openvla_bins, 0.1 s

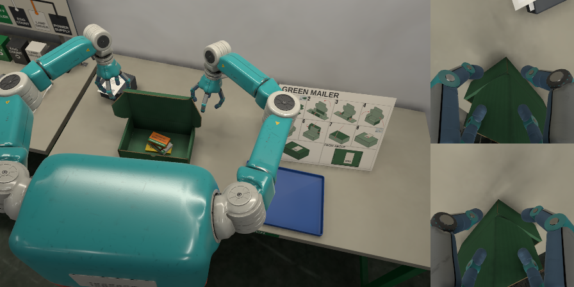R -34 -150 1244, -19 63 75, -23 72 -66, 66, tips 0 -40 123, 40 0 123, 0 40 123, -40 0 123. L -364 -196 1249, 5 66 75, 1 -75 66, 66, tips 0 39 123, 39 0 123, 0 -40 123, -39 0 123. Base. Camera 1983, 6 -57 -82

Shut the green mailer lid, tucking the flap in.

125 129 127 129 128 128 134 128 128 128 128 128 128 128 128 128 128 128 128 130 129 127 129 129 128 134 128 128 128 128 128 128 128 128 128 128 128 128 128 128 128
